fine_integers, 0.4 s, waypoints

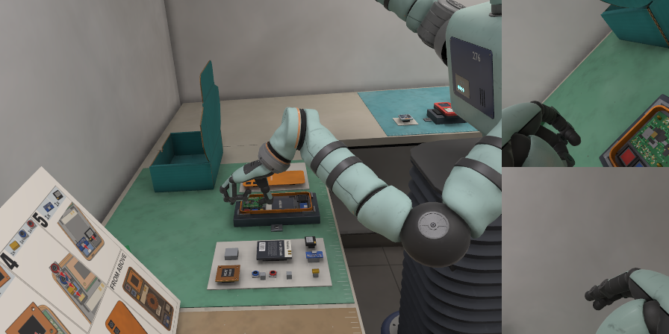R 466 -46 448, 40 75 -52, 91 -37 17, 81, tips 13 -10 103, 18 89 104, 3 90 105. L 585 119 51, 8 -5 -100, -100 2 -8, 31, tips 13 -10 91, 13 -70 91, 5 -37 62. Camera 514 847 480, 7 -90 -42, -100 -4 -8
46613,-4627,44835,-19429,-14554,-12348,8060,1259,-1032,10331,1784,8896,10429,338,8961,10529,58465,11893,5051,-21788,22273,-1390,3089,1268,-959,9075,1271,-6954,9126,514,-3662,6222

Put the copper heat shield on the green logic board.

46615,-4526,44837,-19432,-14571,-12355,8060,1258,-1031,10331,1784,8896,10429,337,8961,10529,60921,26945,3932,-22063,22292,-109,3192,1202,-950,9048,1262,-6938,9121,515,-3663,6233
